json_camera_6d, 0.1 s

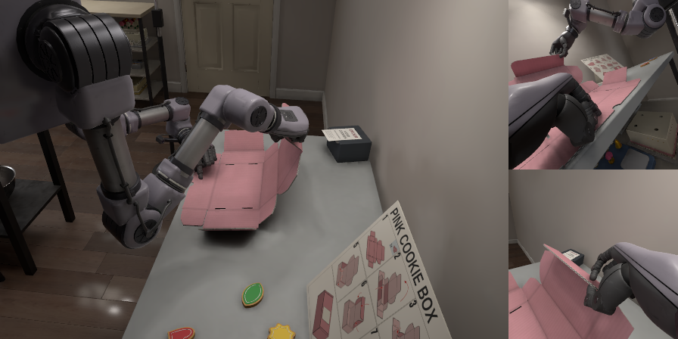R 84 -85 991, 5 45 89, 90 -40 15, 1, tips 17 33 110, 21 53 109, 5 45 64, -12 42 56, -28 39 51. L -162 19 1214, 24 97 -8, -58 20 79, 0, tips 21 -44 81, 20 -47 125, 5 -43 74, -11 -40 66, -27 -38 60. Base. Camera 1506, 2 -83 -56
{"right": {"position": [0.084, -0.085, 0.991], "rotation": [-0.428, -0.796, 0.428, 0.902, -0.405, 0.149], "gripper": 0.001, "thumb": [0.017, 0.033, 0.110], "index": [0.021, 0.053, 0.109], "middle": [0.005, 0.045, 0.064], "ring": [-0.012, 0.042, 0.056], "little": [-0.028, 0.039, 0.051]}, "left": {"position": [-0.162, 0.019, 1.214], "rotation": [-0.782, 0.143, -0.607, -0.576, 0.204, 0.791], "gripper": 0.000, "thumb": [0.021, -0.044, 0.081], "index": [0.020, -0.047, 0.125], "middle": [0.005, -0.043, 0.074], "ring": [-0.011, -0.040, 0.066], "little": [-0.027, -0.038, 0.060]}, "base": [0.000, 0.000, 0.000]}

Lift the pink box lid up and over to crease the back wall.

{"right": {"position": [0.121, -0.068, 0.999], "rotation": [-0.392, -0.806, 0.443, 0.920, -0.344, 0.187], "gripper": 0.000, "thumb": [0.017, 0.042, 0.105], "index": [0.021, 0.047, 0.107], "middle": [0.005, 0.045, 0.063], "ring": [-0.012, 0.043, 0.055], "little": [-0.028, 0.040, 0.051]}, "left": {"position": [-0.165, 0.024, 1.217], "rotation": [-0.780, 0.143, -0.609, -0.581, 0.196, 0.790], "gripper": 0.000, "thumb": [0.021, -0.044, 0.081], "index": [0.019, -0.035, 0.119], "middle": [0.005, -0.043, 0.074], "ring": [-0.011, -0.040, 0.066], "little": [-0.027, -0.037, 0.060]}, "base": [0.000, 0.000, 0.000]}
